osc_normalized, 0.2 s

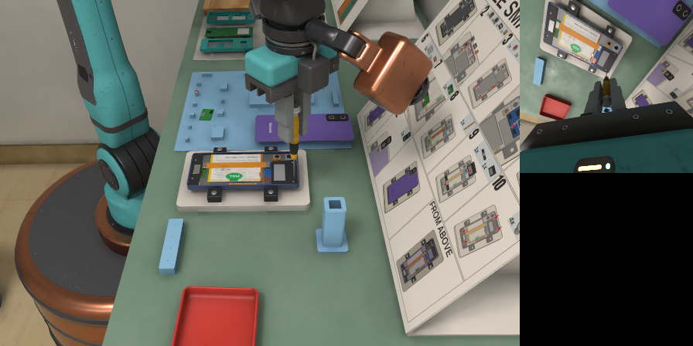R 514 -205 980, 1 0 -100, 48 88 1, 15. Camera 679 -702 1364, -30 69 -66, 93 37 -3

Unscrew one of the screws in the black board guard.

[0.002, 0.003, -0.001, 0.006, 0.003, -0.650, 1.00]
